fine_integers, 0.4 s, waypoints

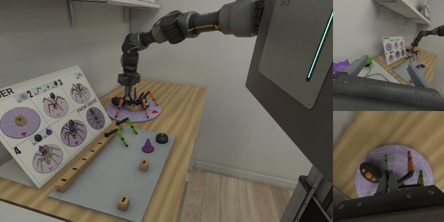R 591 -653 73, 14 -15 -98, -72 -69 0, 5. L 545 293 306, 51 -85 -15, -86 -51 -4, 110. Base. Camera 316 362 485, 5 -90 -44, -100 -8 5
59054,-65347,7297,28003,-11954,2893,538,54521,29308,30565,17251,-10160,15209,11000,0,0,0

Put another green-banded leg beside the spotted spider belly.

59047,-65349,6407,27997,-11944,2890,0,54508,29315,30573,17252,-10161,15211,11000,-6,-3,-4
